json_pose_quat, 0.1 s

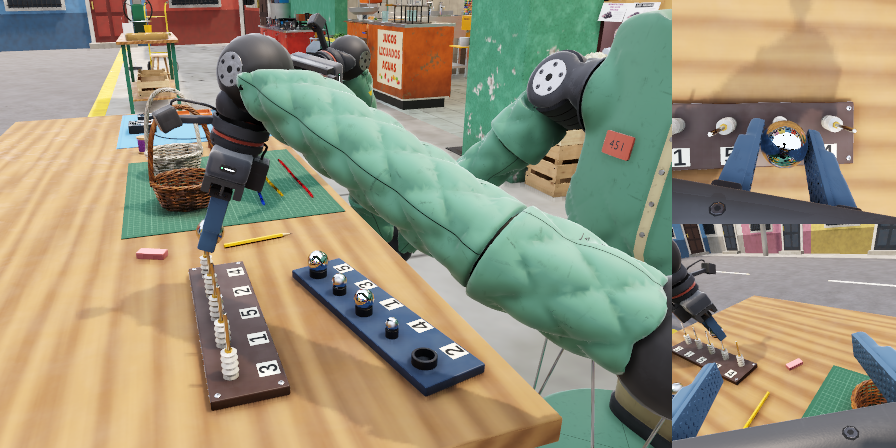R 673 -341 230, 89 43 -15, 45 -88 16, 110. L 874 -44 98, 32 -12 -94, -35 -94 0, 34. Camera 1005 622 373, -39 -84 -37, -91 42 -1
{"right": {"position": [0.673, -0.341, 0.230], "rotation": [0.094, -0.723, -0.226, -0.646], "gripper": 0.110}, "left": {"position": [0.874, -0.044, 0.098], "rotation": [0.032, 0.969, -0.176, 0.169], "gripper": 0.034}}

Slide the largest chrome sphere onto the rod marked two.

{"right": {"position": [0.674, -0.341, 0.229]}, "left": {"position": [0.879, -0.046, 0.097], "rotation": [0.031, 0.970, -0.175, 0.168], "gripper": 0.000}}
